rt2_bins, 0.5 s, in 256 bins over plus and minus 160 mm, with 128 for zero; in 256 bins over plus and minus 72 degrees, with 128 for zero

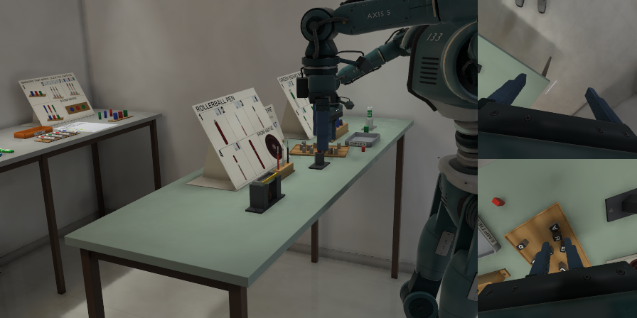R 312 -582 69, 0 0 -100, 50 87 1, 27. L 419 407 306, 0 0 -100, 0 100 0, 110. Base. Camera 487 1412 543, 9 -96 -27, -100 -8 -4

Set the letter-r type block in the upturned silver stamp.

0 128 128 120 128 128 132 193 128 128 128 128 128 128 0 128 128 128
